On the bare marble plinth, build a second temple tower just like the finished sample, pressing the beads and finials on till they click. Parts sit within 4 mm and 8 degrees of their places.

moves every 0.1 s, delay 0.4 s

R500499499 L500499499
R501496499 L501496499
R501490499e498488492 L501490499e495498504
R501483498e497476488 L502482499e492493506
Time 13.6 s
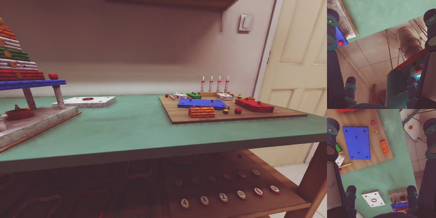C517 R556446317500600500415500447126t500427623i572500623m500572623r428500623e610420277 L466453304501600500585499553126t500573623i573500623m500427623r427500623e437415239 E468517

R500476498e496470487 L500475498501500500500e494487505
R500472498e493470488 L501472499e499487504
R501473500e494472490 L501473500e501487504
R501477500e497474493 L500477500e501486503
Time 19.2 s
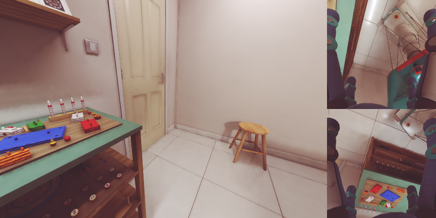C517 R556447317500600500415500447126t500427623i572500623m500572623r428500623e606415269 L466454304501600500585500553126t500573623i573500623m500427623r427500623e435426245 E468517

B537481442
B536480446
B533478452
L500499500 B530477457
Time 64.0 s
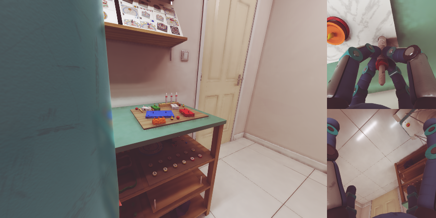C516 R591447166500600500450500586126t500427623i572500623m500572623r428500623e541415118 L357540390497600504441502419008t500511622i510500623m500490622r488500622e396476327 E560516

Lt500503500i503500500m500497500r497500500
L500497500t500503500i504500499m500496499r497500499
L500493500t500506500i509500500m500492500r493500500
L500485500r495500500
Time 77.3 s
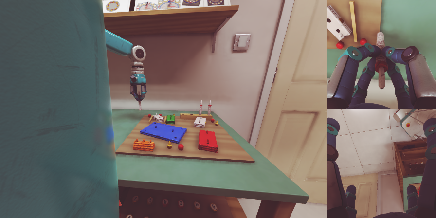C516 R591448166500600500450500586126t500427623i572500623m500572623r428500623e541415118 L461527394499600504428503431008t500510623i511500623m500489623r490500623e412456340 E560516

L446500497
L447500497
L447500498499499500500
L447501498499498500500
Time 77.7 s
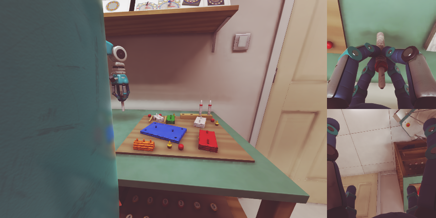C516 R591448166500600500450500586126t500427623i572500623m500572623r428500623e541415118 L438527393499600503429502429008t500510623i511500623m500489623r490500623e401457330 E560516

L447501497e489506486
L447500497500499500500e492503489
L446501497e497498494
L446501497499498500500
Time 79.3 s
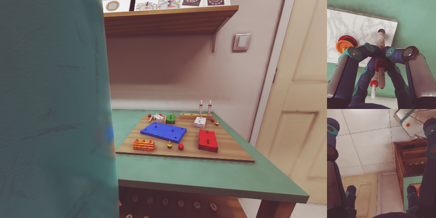C516 R591447166500600500450500586126t500427623i572500623m500572623r428500623e541415118 L369534389500600501433500426008t500510623i511500623m500489623r490500623e394465322 E560516

hold
hold
hold
L499501500501500500500
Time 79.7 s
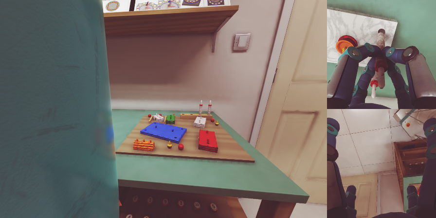C516 R591447166500600500450500586126t500427623i572500623m500572623r428500623e541415118 L369534389499600501433500425008t500510623i511500623m500489623r490500623e394465322 E560516

L499503499502500501500
L499504498503500502500
L500504497504500501500
L500504498
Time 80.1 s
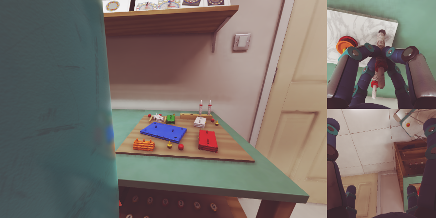C516 R591447166500600500450500586126t500427623i572500623m500572623r428500623e541415118 L369534389499600501433500425008t500510623i511500623m500489623r490500623e393465322 E560516

L499505499
L500505500500500501500
L500504500
L500504500
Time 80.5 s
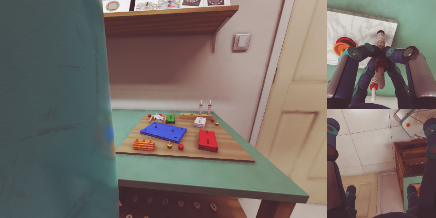C516 R591447166500600500450500586126t500427623i572500623m500572623r428500623e541415118 L369536388498600506433503426008t500510623i511500623m500489623r490500623e391465318 E560516

L500505500
L500505500
L500505500
L500505500
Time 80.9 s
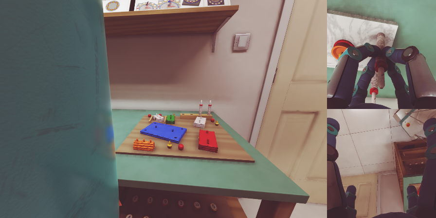C516 R591447166500600500450500586126t500427623i572500623m500572623r428500623e541415118 L369538388497600506433502426008t500510623i511500623m500489623r490500623e391466319 E560516

L500505500
L500506500
L500499501m501517490r519500488
hold
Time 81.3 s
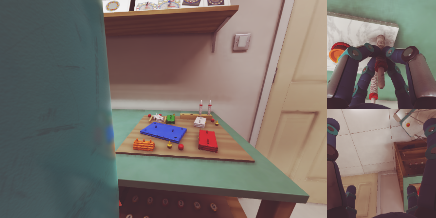C516 R591447166500600500450500586126t500427623i572500623m500572623r428500623e541415118 L369541388497600506433502425008t500510623i511500623m500489622r490500623e391467319 E560516

L500500500m501518489
Lm501518489
L500500500m501518489
Lm501518489
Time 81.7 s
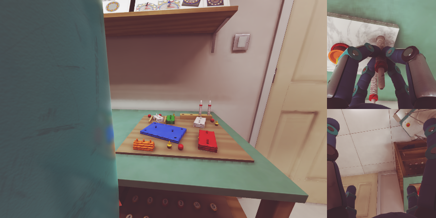C516 R591447166500600500450500586126t500427623i572500623m500572623r428500623e541415118 L369541388497600506433502425008t500510622i511500623m500489622r490500622e392467319 E560516

Lt500493496i488500493m501511494r512500493
L500499500t500499499i498500499m500502499r502500499
Lt500501500i501500500m500499500r499500500
Lt500502500i502500500m500498500r498500500
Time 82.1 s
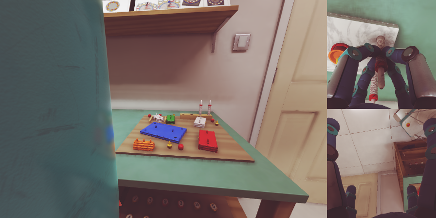C516 R591447166500600500450500586126t500427623i572500623m500572623r428500623e541415118 L369541388497600506433502426008t500510622i511500623m500489622r490500622e391467319 E560516

Lt500503500i503500500m500497500r497500500
Lt500507500i506500500m500494500r494500500
L500497500t500508500i507500500m500492500r493500500
L500493500m500495500r494500500
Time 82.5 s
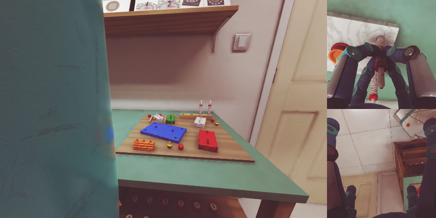C516 R591447166500600500450500586126t500427623i572500623m500572623r428500623e541415118 L369541388497600506433502426011t500512623i513500623m500487623r488500623e392467319 E560516

L500487500
L500477500
L505467501
L516459504500500499500
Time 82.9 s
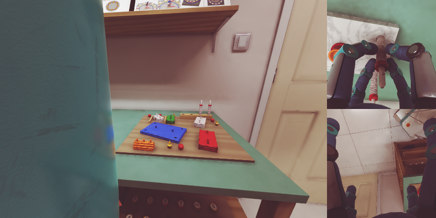C516 R591447166500600500450500586126t500427623i572500623m500572623r428500623e541415118 L369540388497600506433502426024t500519623i518500623m500481623r482500623e391466319 E560516

L528460508
L540470512
L548482514500500499500
L552492515
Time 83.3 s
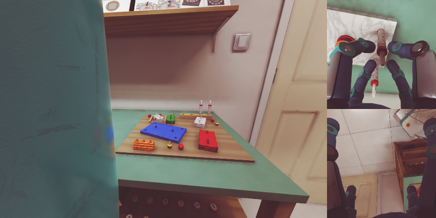C516 R591447166500600500450500586126t500427623i572500623m500572623r428500623e542415118 L371529388497600506433502425027t500521623i520500623m500480623r480500623e392460317 E560516

L552497515501501499500
L553499515501501499500
L553500515
L553500515500500499500
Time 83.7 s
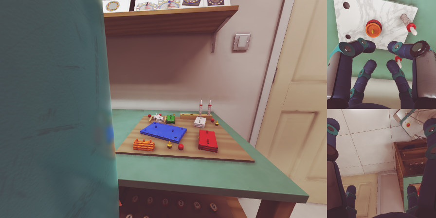C516 R591447166500600500450500586126t500427623i572500623m500572623r428500623e541415118 L386519393498600506433503426027t500521623i520500623m500480623r480500623e394455319 E560516

L553499513
L553499511501501499500
L554500509501501498500
L555500508
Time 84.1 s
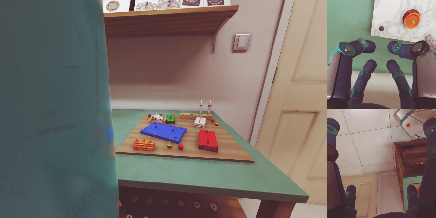C516 R591447166500600500450500586126t500427623i572500623m500572623r428500623e541415118 L412519401500600507433505426027t500521623i520500623m500480623r480500623e401453328 E560516

L555499507
L555499505501500499500
L554499504
L554499503501501499500
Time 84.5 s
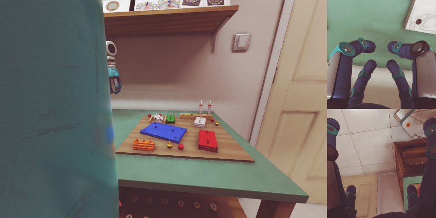C516 R591447166500600500450500586126t500427623i572500623m500572623r428500623e541415118 L435519405502600508432507427027t500521623i520500623m500480623r480500623e409453337 E560516

L555499503
L555500502
L555499500501500498500
L555499498
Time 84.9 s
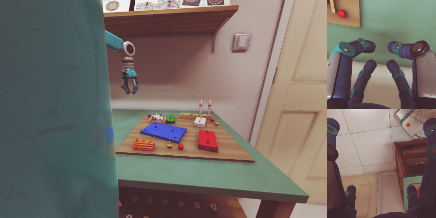C516 R591447166500600500450500586126t500427623i572500623m500572623r428500623e541415118 L459519408503600508432508427027t500521623i520500623m500480623r480500623e420454345 E560516

L554499496e536501513
L554499495501501499500e537500511
L555499493e538501509
L554500491e539502507
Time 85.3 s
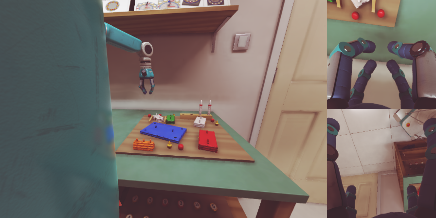C516 R591447166500600500450500586126t500427623i572500623m500572623r428500623e541415118 L483519408505599509432510427027t500521623i520500623m500480623r480500623e433456352 E560516

L553499490500500499500
L553499490501501498500
L554499490
L554499490
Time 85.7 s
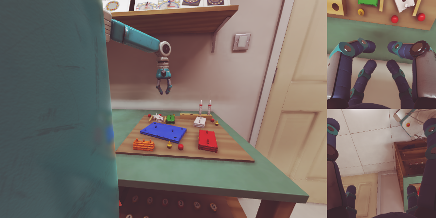C516 R591447166500600500450500586126t500427623i572500623m500572623r428500623e541415118 L507520406506599510431511428027t500521623i520500623m500480623r480500623e450456356 E560516

L554500489501500499500
L552501490
L543504491
L526511494500501499500e526508493
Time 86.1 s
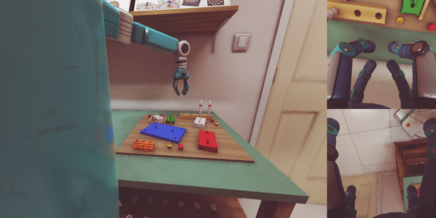C516 R591448166500600500450500586126t500427623i572500623m500572623r428500623e541415117 L530520401507599510431512429027t500521623i520500623m500480623r480500623e469459357 E560516

L511513498
L502507500501500499500
hold
L499499500
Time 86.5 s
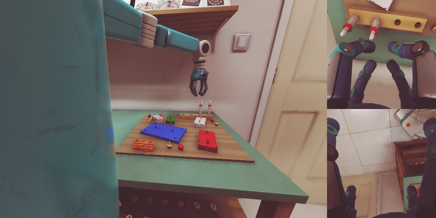C516 R591448166500600500450500586126t500427623i572500623m500572623r428500623e541415118 L551522397508599510431513429027t500521623i520500623m500480623r480500623e486463353 E560516

hold
L500503500
L499512499
L499521499
